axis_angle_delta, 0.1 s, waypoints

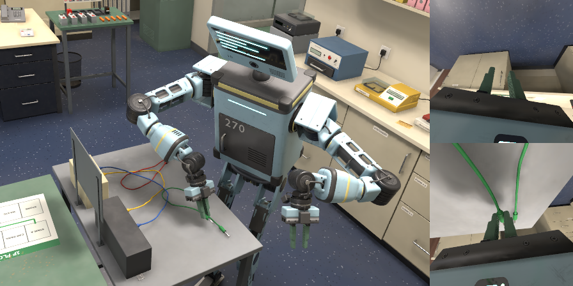R 385 28 49, 14 46 -88, -97 25 -2, 12. L 430 413 182, 38 33 -87, -67 74 -1, 29. Base. Camera 1479 649 1196, -73 -41 -54, -55 83 11

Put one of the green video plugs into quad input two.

right position: 0.3 -5.7 0.5; rotation: 0.00 0.00 -1.00 13.7; gripper: 0.0
left position: 0.3 -1.9 0.0; rotation: 0.03 0.00 -1.00 13.7
base: 0.0 0.0 0.0
